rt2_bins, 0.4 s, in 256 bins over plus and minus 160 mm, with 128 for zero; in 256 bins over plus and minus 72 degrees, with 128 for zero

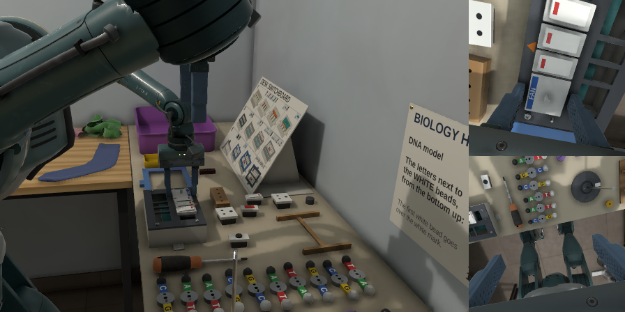R 349 -51 389, 0 0 -100, 0 -100 0, 110. L 380 326 67, 0 0 -100, -100 0 0, 55. Base. Camera 244 -726 562, 24 91 -35, 97 -24 4

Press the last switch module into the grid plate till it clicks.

0 128 128 128 128 128 128 0 131 128 151 128 128 130 128 128 128 128
